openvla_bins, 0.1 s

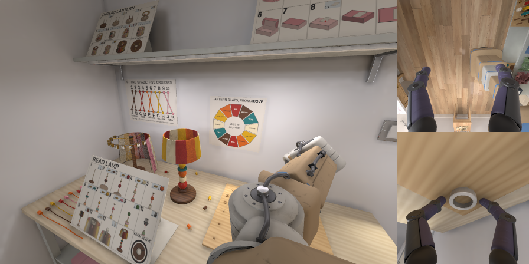R 493 354 723, 33 85 41, -31 -31 90, 67, tips 0 -42 146, 0 41 146. L -519 374 -168, 0 95 32, 36 -30 88, 126, tips 0 75 146, 0 -74 147. Base. Head -69 19. Camera 595, 0 -95 -33

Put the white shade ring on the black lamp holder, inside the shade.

128 128 128 128 128 128 93 128 133 128 128 123 128 128 128 128 128 128 128 255 128 128 128 128 128 128 128 128 128 128 128
